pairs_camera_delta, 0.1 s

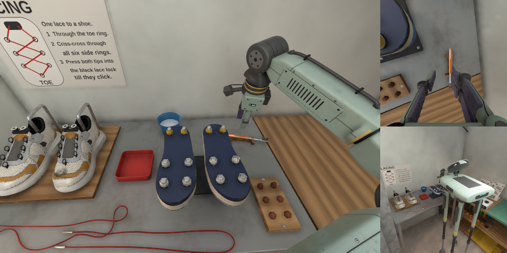R 187 -22 593, 3 60 80, 21 -79 58, 36. Base. Head 6 40. Camera 518, 0 -77 -64

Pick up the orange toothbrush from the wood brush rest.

position x=+15 y=+13 z=+54 rotation rx=+4.3 ry=+1.2 rz=-1.4 | head pan=+0.0 tilt=-0.1
